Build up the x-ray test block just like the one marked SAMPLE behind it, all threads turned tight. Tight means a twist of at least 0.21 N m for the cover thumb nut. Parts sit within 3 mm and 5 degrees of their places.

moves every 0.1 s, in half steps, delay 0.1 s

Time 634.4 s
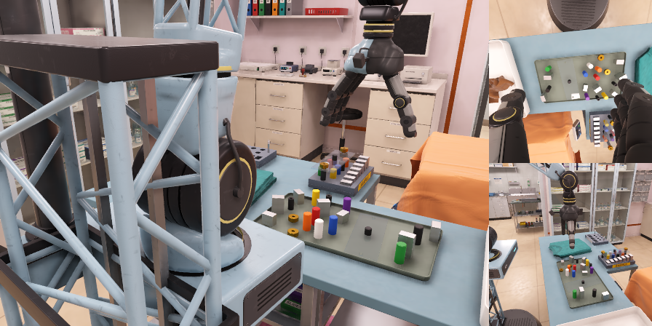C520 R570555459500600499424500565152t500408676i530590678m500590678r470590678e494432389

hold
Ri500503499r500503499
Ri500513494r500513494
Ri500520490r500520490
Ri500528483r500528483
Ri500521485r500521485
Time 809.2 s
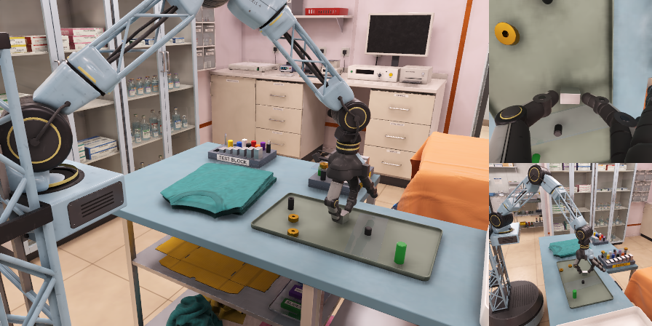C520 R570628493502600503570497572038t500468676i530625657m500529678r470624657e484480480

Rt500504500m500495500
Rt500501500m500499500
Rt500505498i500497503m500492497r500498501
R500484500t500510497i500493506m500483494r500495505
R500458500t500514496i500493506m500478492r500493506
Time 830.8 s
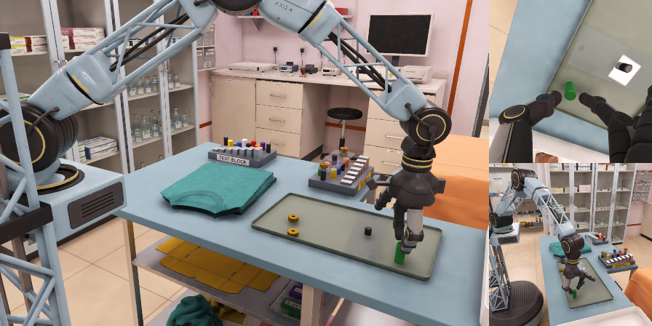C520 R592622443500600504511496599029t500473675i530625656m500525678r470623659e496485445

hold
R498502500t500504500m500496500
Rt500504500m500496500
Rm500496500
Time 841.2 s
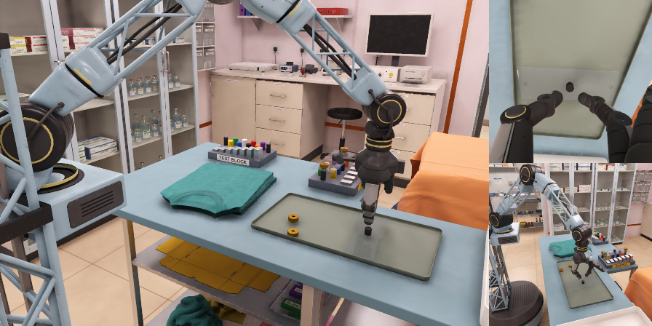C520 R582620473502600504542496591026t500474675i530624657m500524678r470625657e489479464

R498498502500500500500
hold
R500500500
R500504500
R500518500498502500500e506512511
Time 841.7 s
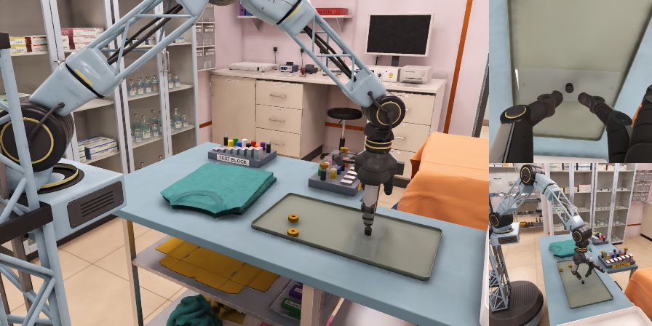C520 R582621473502600504542496591026t500474675i530624657m500524678r470625657e489479464

R500536500e512522514
R498544502
R500536500500502500500t500501501m500498500
R500520500t500504501m500495500
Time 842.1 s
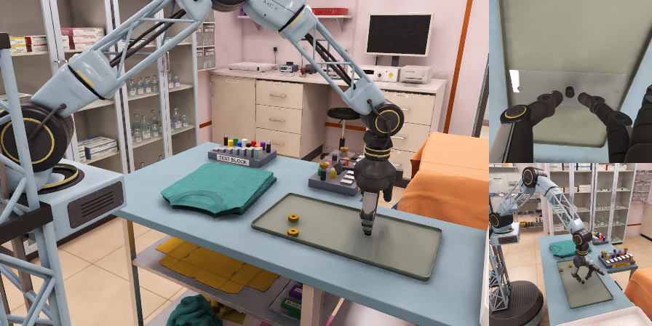C520 R582627473501600503543497590026t500474675i530624657m500524678r470625657e492483466

R500510500500500500500m500495500
Rt500505500m500495500
Rt500506500m500495500
Rt500506500m500495500
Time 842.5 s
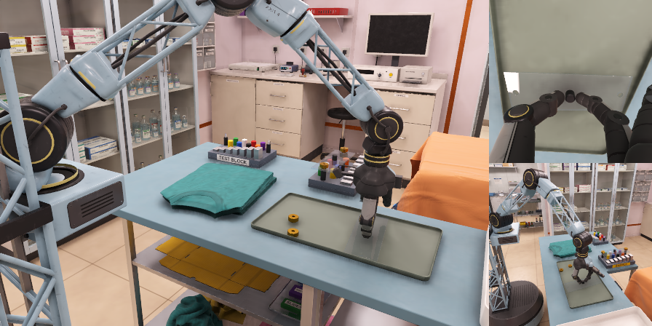C520 R582630473501600503543497590017t500478676i530624657m500519678r470625657e493485466

Rt500503499m500496499
Rt500507497i500497502m500487495r500497502
R500486500500502500500t500512494i500493506m500479490r500493506
R498458500500508500500t500514494i500493506m500478490r500493506
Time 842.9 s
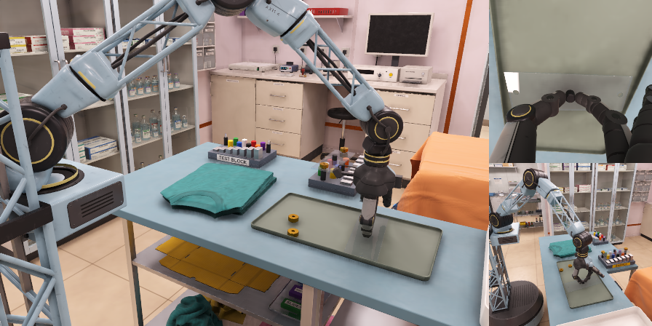C520 R582630473501600503543497590013t500480676i530622659m500517678r470622659e493485466

R495422507500516500500t500515494i500492506m500477490r500492506
R491390518500524500500i500492506r500492506
R481382542500528500500i500492506r500492506
R465394569500530502500i500492505r500492505
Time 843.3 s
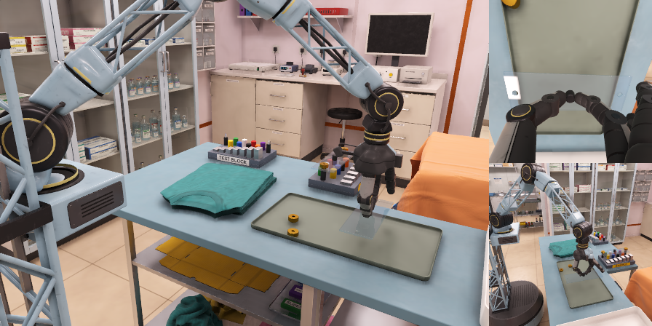C520 R581613476502600503554496584012t500481676i530613667m500516678r470613667e487477467

R451430597500532502500i500493504r500492505
R446466616500532502500
R440490628500532502500i500494503r500494503
R438500630500532500500i500493503
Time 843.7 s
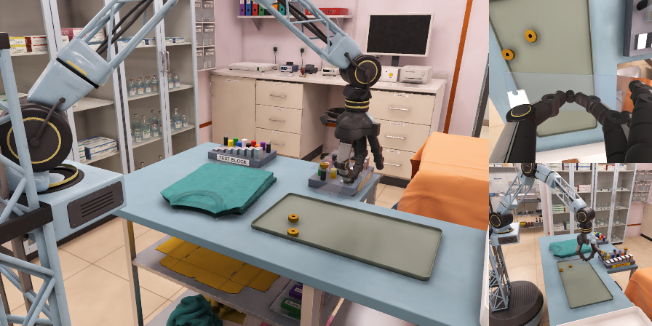C520 R572600496502600503572496570012t500481676i530605671m500516678r470605672e474468476

R438500630500530500500i500493503r500495502e450498579
R438500628500530502500i500494503r500495502
R440498628500530502500
R440498628500532500500i500497501r500496502
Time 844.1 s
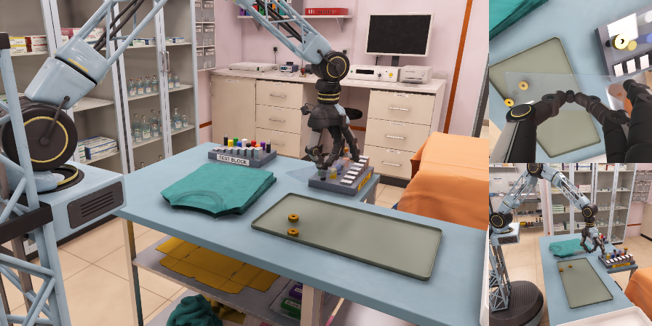C520 R559600522503600502585497552012t500481676i530597675m500516678r470598675e465467492

R438500628500532500500
R438502628500532500500
R440500626500530502500
R440498628500530500500
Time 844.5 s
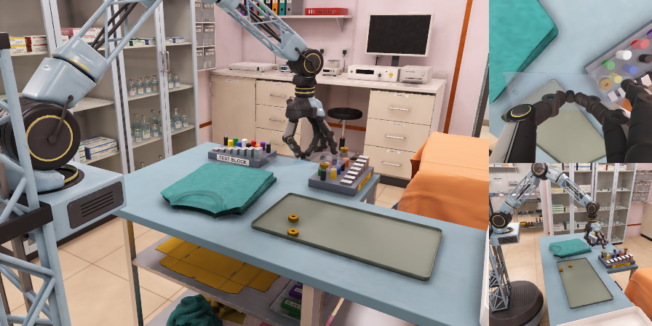C520 R546600551503600501596497529012t500481676i530594676m500516678r470595676e453470509

R438498628502532500500
R438500628502532500500
R440498628502532500500
R440500626500532500500
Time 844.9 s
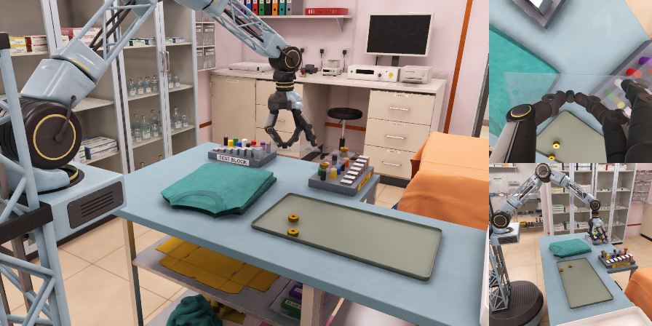C520 R535600573504600500599496510012t500481676i530594676m500516678r470595676e446474518

R440500628500532500500
R440500628500530502500e460552565
R442500627502530502500
R440500628502532500500
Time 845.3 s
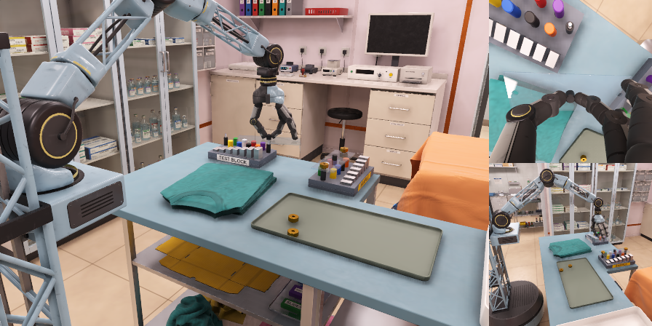C520 R523600599503600499599496487012t500481676i530594676m500516678r470595676e438483531

R440500626500532500500
R440498628500532500500
R445506621502530500500
R451514606502526500500
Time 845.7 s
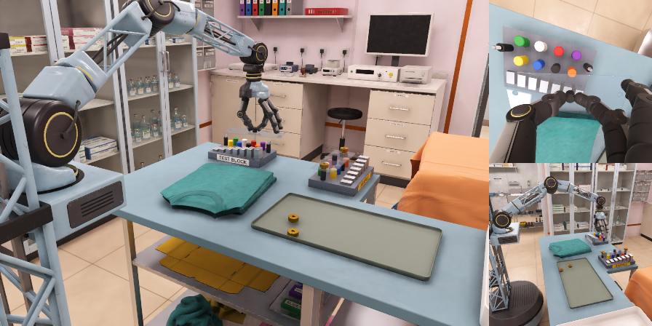C520 R510600625504600498594496465012t500481676i530594676m500516678r470595676e432497543

R464524579502520500500
R480532548502514500500
R491528522502508502500
R497514507502504502500
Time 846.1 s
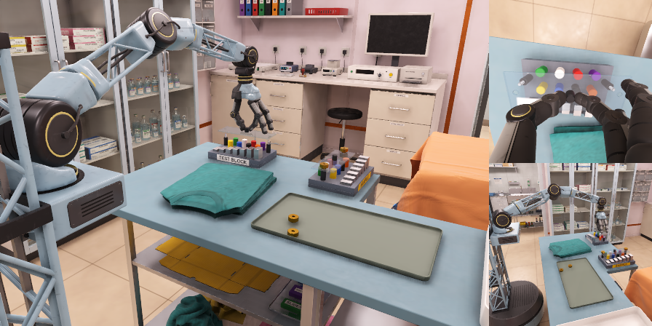C520 R504606639504600497588495453012t500481676i530594676m500516678r470595676e432511550

hold
hold
hold
R502504500498502498500
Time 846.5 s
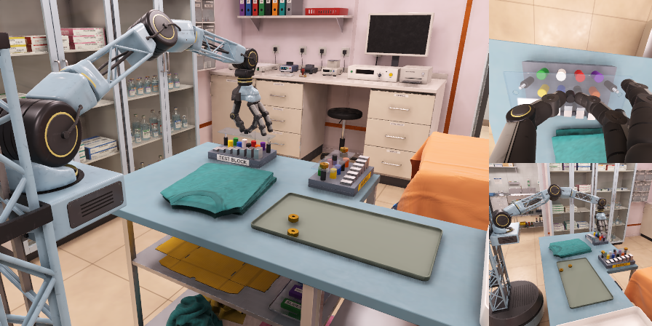C520 R503607640503600498588496452012t500481676i530594676m500516678r470595676e433513551

R502510502497502496500
R500516502
R500516502
R500522500
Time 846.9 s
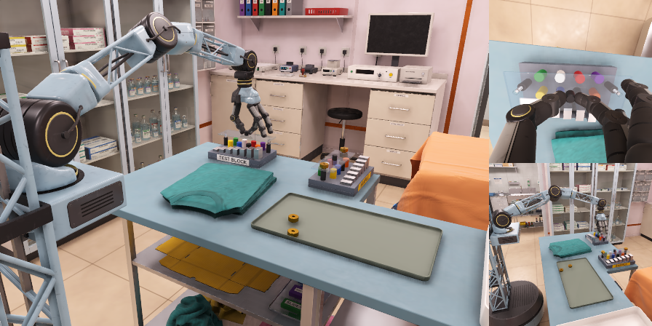C520 R504609640505600497587494451012t500481676i530594676m500516678r470595676e432515552

R500528500
R498520500
hold
R500500498
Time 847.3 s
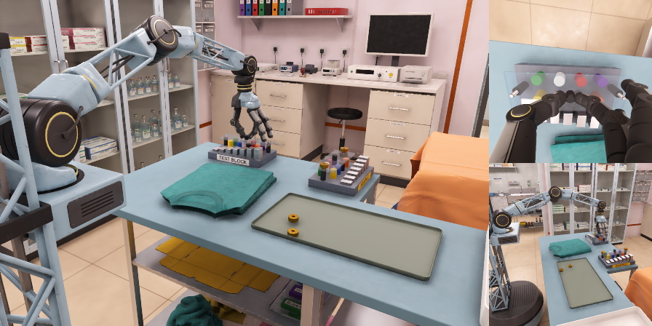C520 R504614640505600497587494451012t500481676i530594676m500516678r470595676e432517552

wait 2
Rt500507498m500488496
Rt500499500m500499500
Rm500501500
hold
Rt500500499
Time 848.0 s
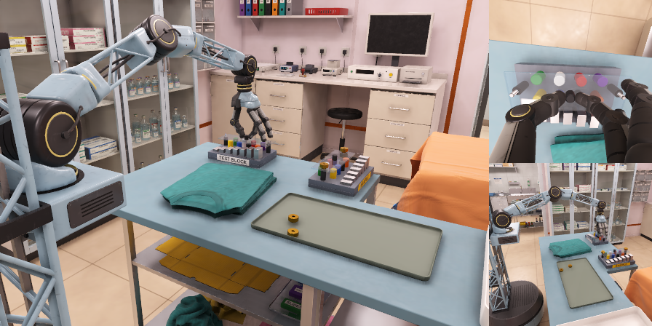C520 R504614640505600497587494451015t500479676i530594676m500518679r470595676e432516552

Rt500499500i500502499m500501500r500502499
Rt500495500m500504500
Rt500495500m500505499
Rt500497500i500506497m500503500r500506497
Ri500517491m500501500r500516491
R500484500i500520489r500517490
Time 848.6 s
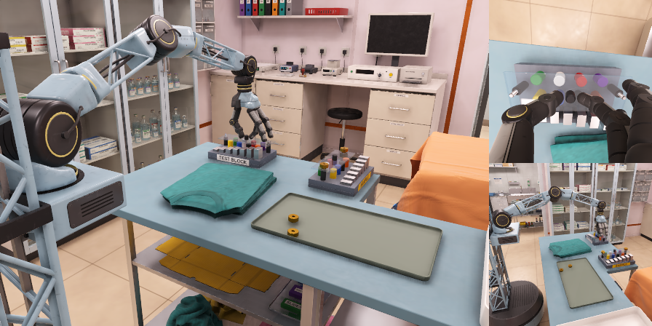C520 R504614640505600497587494451024t500475676i530597675m500523678r470597675e432516552

R500458500i500515490r500516489
R503426491t500497500i500512491m500503500r500514490
R504402475t500494500i500509493m500506500r500511492
R508412448498502500500t500494500i500507494m500506500
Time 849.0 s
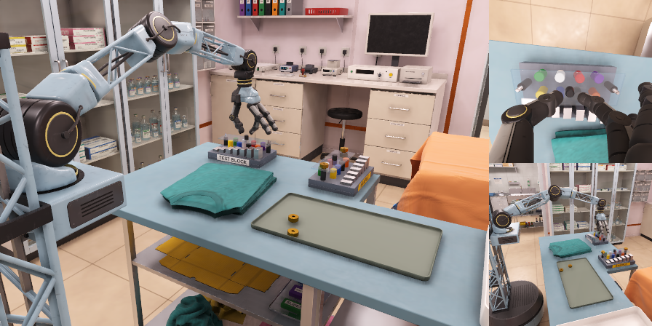C520 R504606640505600497587494451025t500475676i530617663m500523678r470618663e432513551

R511446419r500502498e472416468
R518480400498502500500r500501499e470416464
R521494383500502500500r500502498e474412456
R523496368500502500500i500503497r500503497e481412448
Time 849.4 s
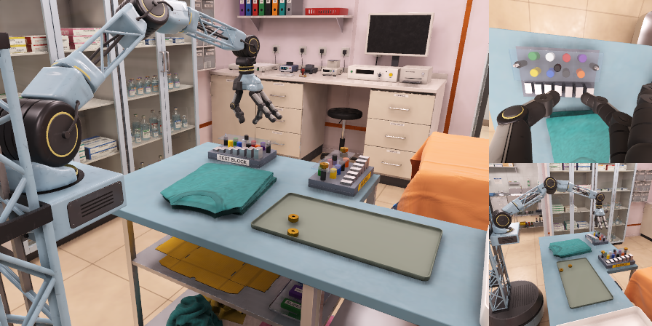C520 R506594626505600497587494450036t500469676i530620661m500529678r470622659e427496545

R523500360i500503497e485420446
R524500362498502500500i500506495
R524500362498504500500
R523498360i500507493r500504496
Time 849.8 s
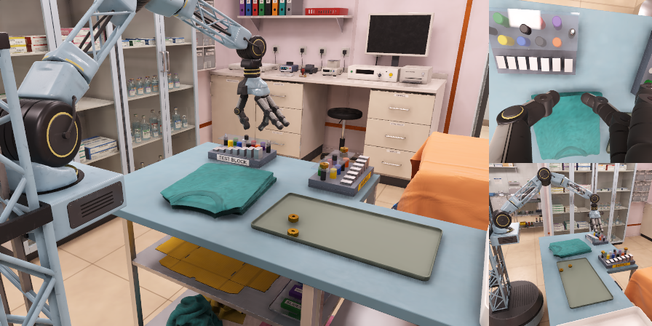C520 R511594599505600498586495449037t500469676i530619662m500529678r470622659e424479533

R523498360498502500500i500503497
R524500362498502500500i500502498
R524500362498504500500i500503498
R524500362i500504496
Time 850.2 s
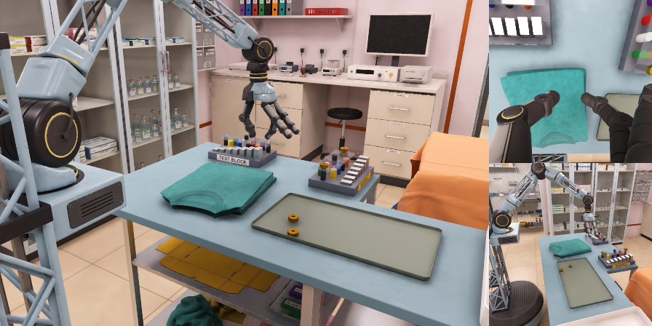C520 R516594570504600498585495448037t500469676i530622660m500529678r470622659e425467521

R526500362i500502498
R526500362500502500500
R524500362500504500500
R523498360
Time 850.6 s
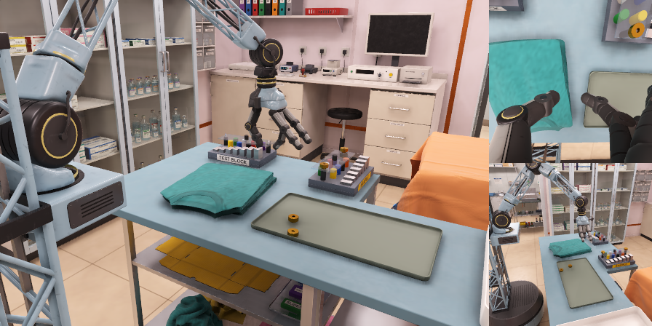C520 R521594542504600498584495446037t500469676i530625657m500529678r470622659e429458509

R524500362498502500500e519478454
R524500362498502500500
R524500362498504500500
R524500362
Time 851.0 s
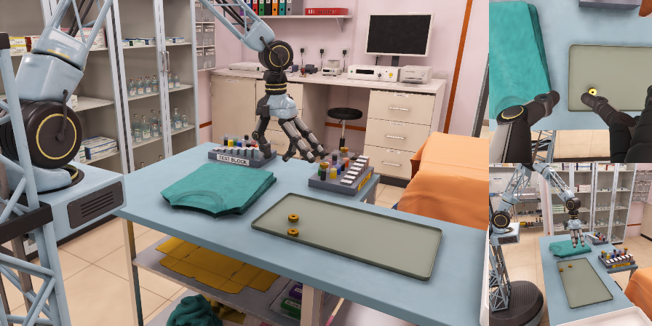C520 R525594514504600498583495445037t500469676i530625657m500529678r470622659e433453498

R526506362
R524516366498502500500
R519548383498504500500
R515584408
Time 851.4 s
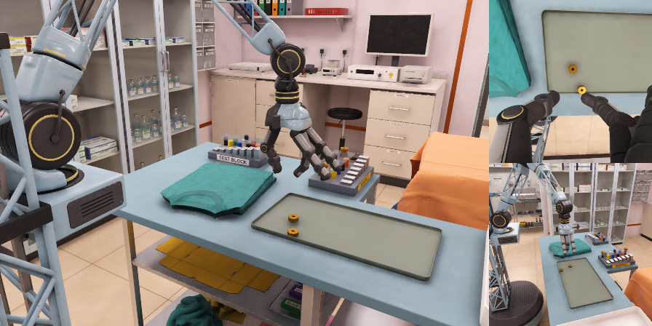C520 R530595487504600498582496443037t500469676i530625657m500529678r470622659e439450488

R511606443500502500500
R507604468500502500500
R502582488
R500560498500502498500
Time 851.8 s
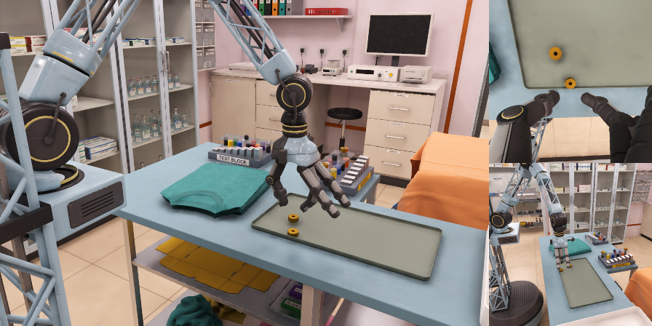C520 R533614473503600498581496442037t500469676i530625657m500529678r470622659e454457487

R498532500
hold
hold
R500498502
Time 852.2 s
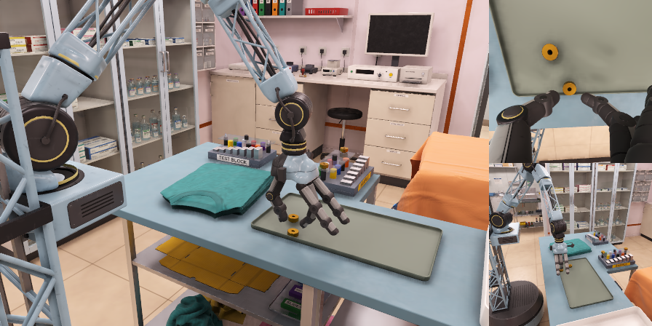C520 R532622472503600498581496441037t500469676i530625657m500529678r470622659e460461488

hold
hold
R500518502498502500500
R501536504
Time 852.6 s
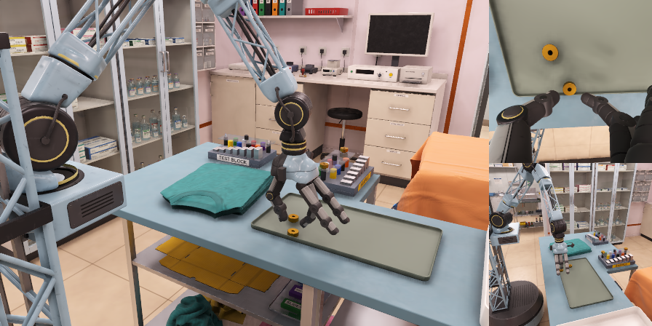C520 R533622472504600498581496441037t500469676i530625657m500529678r470622659e460462488

R501544504498502502500
R500536502t500502500m500498500r500502498
R500522500t500505500m500495500
R500510500t500505500m500495500
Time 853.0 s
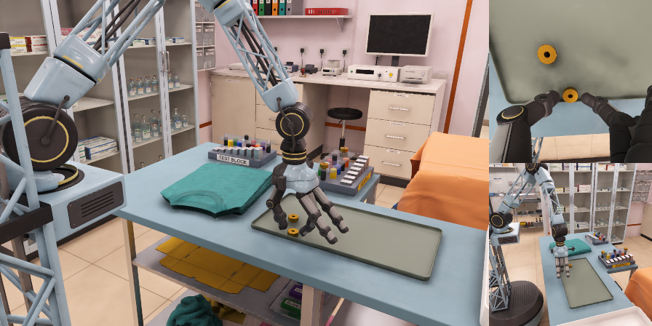C520 R533629473502600496580496440036t500469676i530625657m500529678r470622659e464466490

Rt500505500m500495500r500503497
Rt500505500m500495500
R500500500t500505500m500498500
Rt500505498i500498502m500492497r500503497
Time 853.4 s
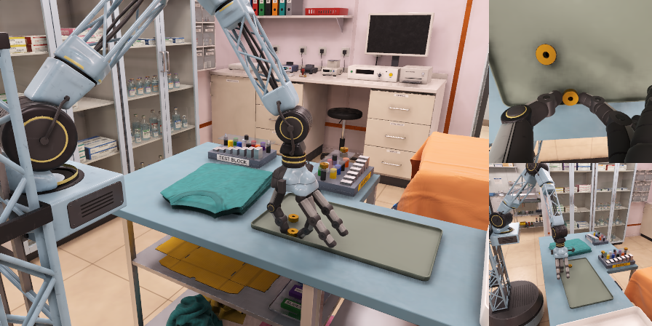C520 R533631473503600497580496440026t500475676i530625657m500524679r470620661e465467490

Rt500509496i500493506m500484494r500499500
R500486500500494500500t500513494m500477490r500496504
R500458502500486500500i500492506m500478491r500494505
R499422508500472500500t500514495i500492506r500494504
R497394519500456500500i500492506m500478492r500494504
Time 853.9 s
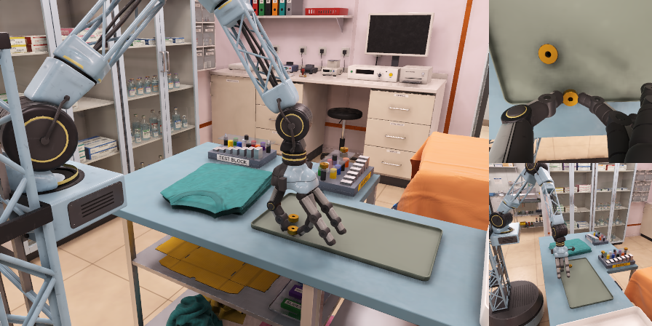C520 R533627473503600497583496444023t500476675i530618663m500522677r470615665e463464489

R497386543500442500500i500492505r500495504
R496396574500438500500i500492505r500493504
R495426606498438500500i500492505
R495464629498438500500i500492505
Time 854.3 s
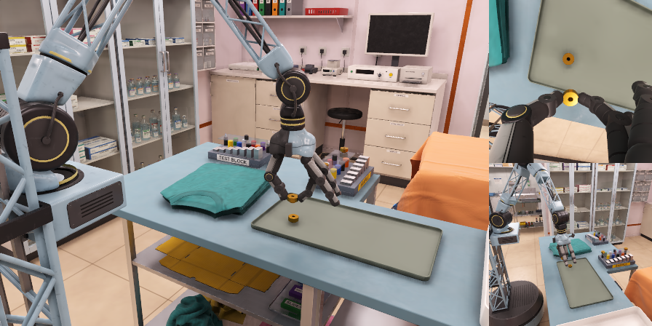C520 R532606481504600498597496477023t500476675i530608670m500522678r470608670e449453483

R493490639500438500500i500493504r500495502e490510536
R493500641500438502500r500495503
R493500641500438500500r500494503
R493500641500438500500
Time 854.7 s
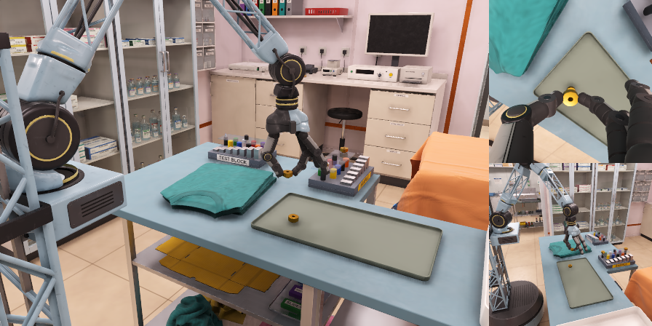C520 R531601511504600499596496526023t500476675i530599675m500522678r470600674e445454491

R495500639502438500500i500498501
R493500639502438500500r500498501
R495500639502440500500
R495498641502440500500
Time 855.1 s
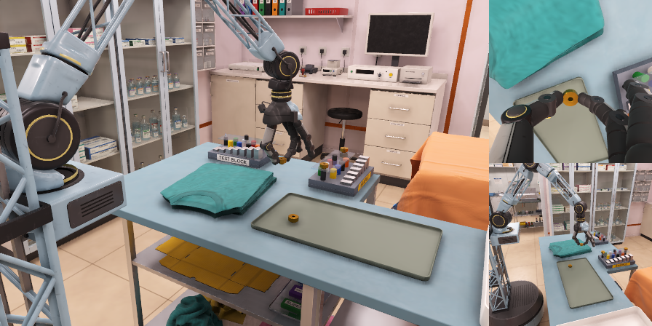C520 R530602536504600501580497560023t500476675i530598675m500522678r470597676e447458496

R495498641502438500500
R493498639502438500500
R493500639502438500500
R495500639502438500500
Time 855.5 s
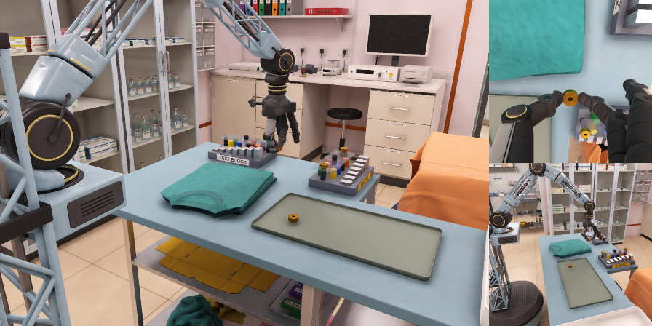C520 R529601565502600502546497589023t500476675i530597676m500522678r470596676e451466505

R495500639502438500500
R495498641502440500500
R495498639502440500500
R494500637502440500500
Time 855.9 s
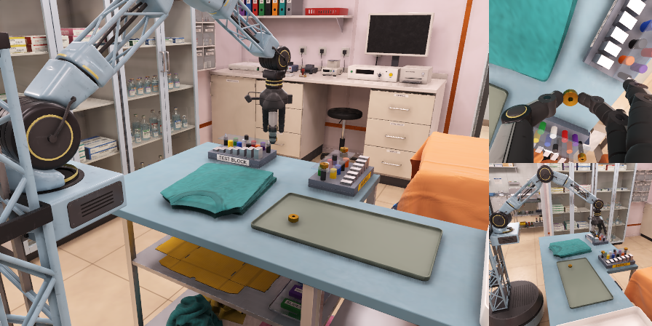C520 R527601593500600503504497600023t500476675i530597676m500522678r470596676e457478515

R495504629502444500500
R497512616502448500500
R499524589502458500500
R499534557502470500500
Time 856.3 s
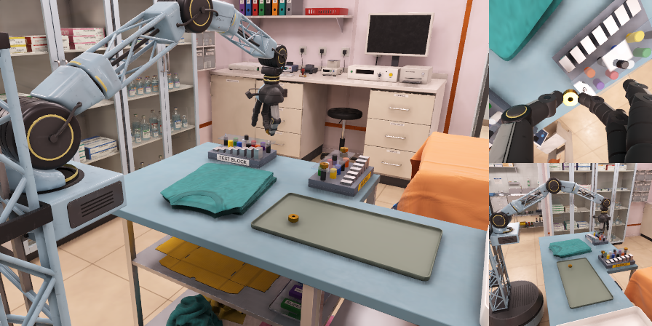C520 R526602619499600503465497594023t500476675i530597676m500522678r470596676e462498528

R500530526502484500500
R500516510504492499500
hold
hold
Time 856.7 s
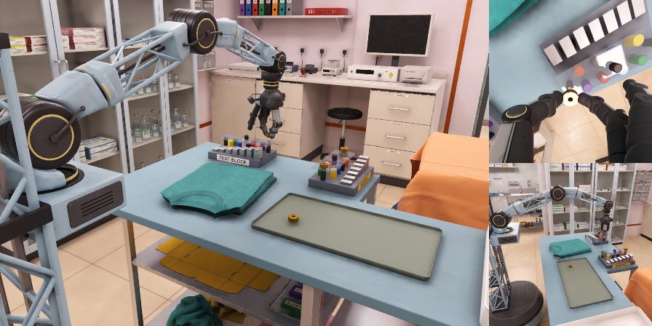C520 R526608627498600503451496587023t500476675i530597676m500522678r470596676e464509532

hold
R500508498498502502500
R500514498
R500518500
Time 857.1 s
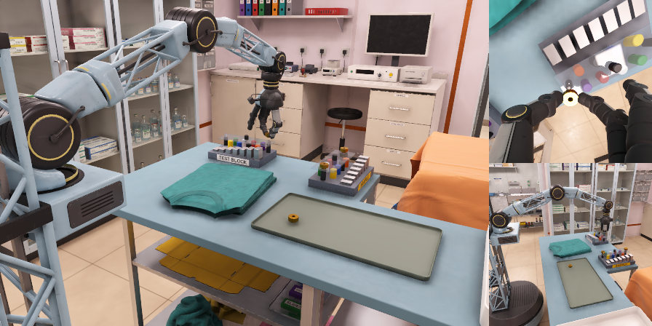C520 R526608627498600504451496587023t500476675i530597676m500522678r470596676e464509532

R500516500
R500514500
R500516500
R500510500
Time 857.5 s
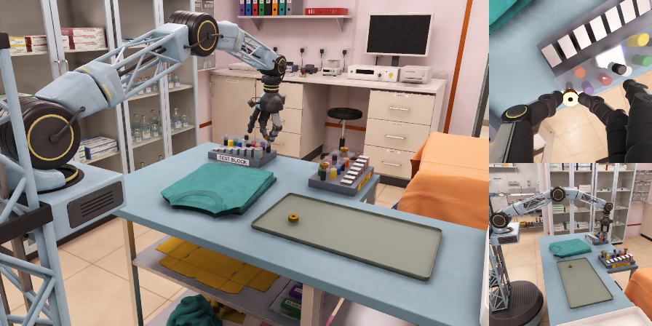C520 R526612627497600503452496587023t500476675i530597676m500522678r470596676e465511533

hold
hold
hold
hold
R500502498500520500500
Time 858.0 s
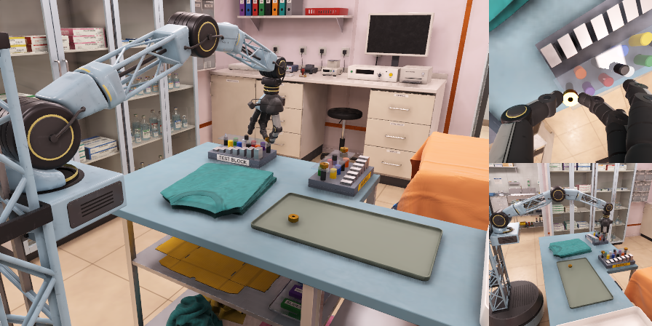C520 R526613627497600503452496587022t500476675i530597676m500522678r470596676e465511533

R500502498500544502500
R498500498500568502500
R500502500500584502500
R500502498500592500500
